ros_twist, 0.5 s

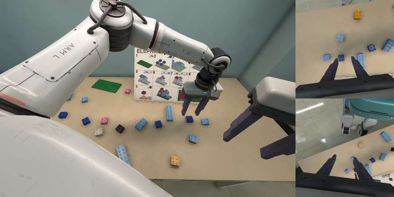R 350 -120 233, 0 0 -100, 0 100 0, 70. L 504 17 86, -1 1 -100, -50 87 1, 54. Base. Head 30 47. Camera 139 40 503, 60 34 -73, 50 -87 0

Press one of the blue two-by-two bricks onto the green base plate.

right_twist: {linear: {x: 0.000, y: 0.000, z: 0.000}, angular: {x: 0.00, y: 0.00, z: 0.00}}
right_gripper: {position: 0.070}
left_twist: {linear: {x: 0.023, y: -0.022, z: -0.036}, angular: {x: -0.01, y: 0.00, z: 0.00}}
left_gripper: {position: 0.054}
cmd_vel: {linear: {x: 0.000, y: 0.000}, angular: {z: 0.000}}
head: {pan: 0.00, tilt: 0.00}
